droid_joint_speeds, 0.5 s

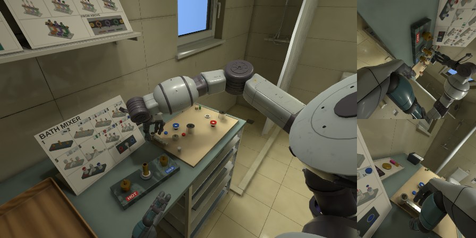R joints 142 19 -111 84 82 -104 142, 844 -82 898, 6 2 -100, 16 -99 -1, 50, tips 21 23 153, 34 93 155, 9 93 155. L joints 26 28 21 137 108 -71 114, 503 179 972, 7 -85 52, -45 44 78, 119, tips 21 14 152, 30 -130 154, 6 -130 154. Torso joints 288. Base. Camera 236 388 1504, 56 -61 -56, -75 -67 -1

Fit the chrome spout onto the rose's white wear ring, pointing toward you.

[-0.04, -0.04, -0.01, -0.15, 0.03, -0.03, 0.08, 0.58, 0.000, 0.000, 0.000, 0.000, 0.000, 0.000, 0.000, 0.000, 0.000, 0.00, 0.00, 0.00, 0.00, 0.00, 0.00, -0.01, 0.00, 0.000, 0.000, 0.000, 0.000, 0.000, 0.000, 0.000, 0.000, 0.000, 0.002, 0.000, 0.000, 0.000]
